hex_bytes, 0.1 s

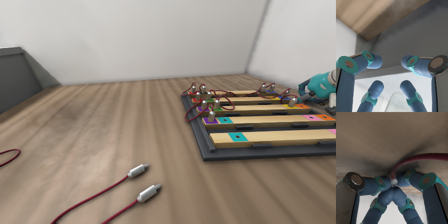R 501 183 404, 27 71 65, -45 -50 74, 2, tips 0 -10 120, 14 0 122, 0 5 116, -4 0 116. L -479 -13 272, -26 82 51, 21 56 -80, 34, tips 0 24 123, 24 0 123, 0 -24 123, -24 0 123. Base. Head -3 32. Camera 200, 0 52 85, 100 0 0

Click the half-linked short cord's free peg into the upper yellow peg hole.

8027FC803800800800FFF80080080080080080080080380C800800800800800800800800800B99800800800800800800800800800800800800800800800800800
